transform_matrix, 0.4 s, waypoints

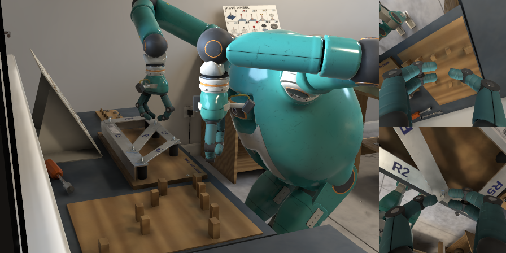R 384 -127 65, 1 1 -100, 57 -82 0, 19, tips 0 -18 129, 12 17 131, -12 17 130. L 430 403 137, 0 -1 -100, 51 86 -1, 19, tips 0 19 129, 12 -18 131, -12 -17 130. Base. Camera 830 1262 504, -36 -88 -30, -93 37 1
right matrix: 0.819 0.574 0.012 0.384 0.574 -0.819 0.006 -0.127 0.013 0.002 -1.000 0.065; gripper: 0.019; thumb: 0.000 -0.018 0.129; index: 0.012 0.017 0.131; middle: -0.012 0.017 0.130
left matrix: -0.860 0.511 0.000 0.430 0.511 0.860 -0.011 0.403 -0.006 -0.010 -1.000 0.137; gripper: 0.019; thumb: 0.000 0.019 0.129; index: 0.012 -0.018 0.131; middle: -0.012 -0.017 0.130
base: 0.000 0.000 0.000

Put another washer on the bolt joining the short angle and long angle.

right matrix: 0.484 0.872 0.076 0.401 0.849 -0.489 0.199 -0.214 0.211 -0.032 -0.977 0.079
left matrix: -0.860 0.511 0.000 0.430 0.511 0.860 -0.011 0.402 -0.006 -0.010 -1.000 0.137; middle: -0.012 -0.018 0.131
